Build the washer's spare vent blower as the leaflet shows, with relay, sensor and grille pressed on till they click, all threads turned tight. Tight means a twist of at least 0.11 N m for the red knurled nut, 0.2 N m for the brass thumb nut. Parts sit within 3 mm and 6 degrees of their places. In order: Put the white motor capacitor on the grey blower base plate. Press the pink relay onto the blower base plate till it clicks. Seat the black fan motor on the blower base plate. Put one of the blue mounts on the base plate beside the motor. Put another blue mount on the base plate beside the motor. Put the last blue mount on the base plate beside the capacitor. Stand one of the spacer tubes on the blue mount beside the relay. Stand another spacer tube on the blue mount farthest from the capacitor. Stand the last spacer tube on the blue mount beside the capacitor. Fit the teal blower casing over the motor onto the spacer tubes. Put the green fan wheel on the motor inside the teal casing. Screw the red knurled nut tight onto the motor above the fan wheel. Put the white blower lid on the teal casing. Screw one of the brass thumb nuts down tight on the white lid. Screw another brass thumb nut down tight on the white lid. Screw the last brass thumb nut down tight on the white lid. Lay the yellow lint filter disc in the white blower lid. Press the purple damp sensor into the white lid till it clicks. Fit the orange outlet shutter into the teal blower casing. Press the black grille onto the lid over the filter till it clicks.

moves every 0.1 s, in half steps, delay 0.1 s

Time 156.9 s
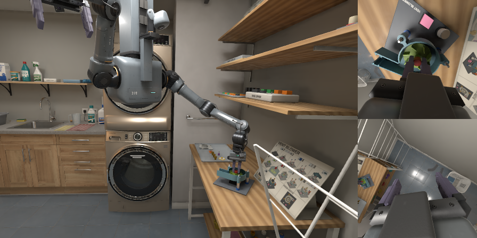C512 R430474369530590469429500430094e418423464 L591638519500600500597500474021e549547575

L500500500500500500500
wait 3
L501500502500498500510
L503500501500496500500
hold
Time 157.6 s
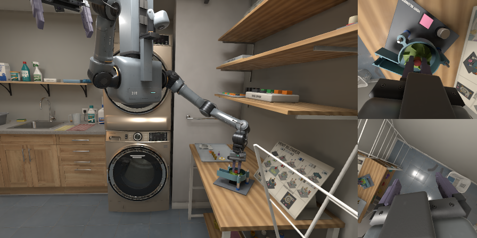C512 R430473369530590469429500430094e418423464 L591638519500600500597500474021e549547575

L502502499502488499500
L500502500502448499500
L499500498499408498500
L500500500499390498500
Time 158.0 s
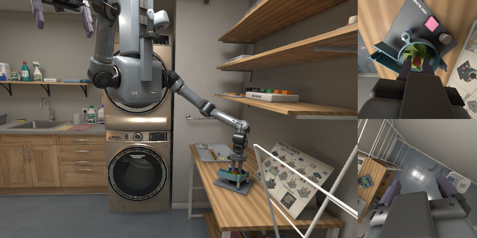C512 R430473369530590469429500430094e418423464 L591639519500600500599500512031e548549575

L499500498500386500500
L499500498500384500500e482522495
L500500500500386500500
L500500500500386500500
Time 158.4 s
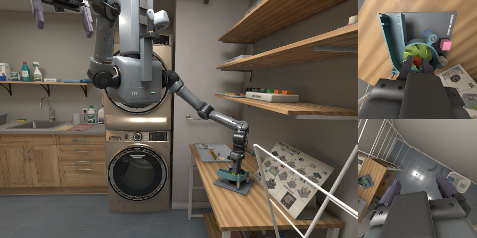C512 R430474369530590469429500430094e418423464 L591639519500600500564500577031e545552574

L502500499500386500500
L500502500500386500500e475524495
L498500501500386500500
L497500499500386500500
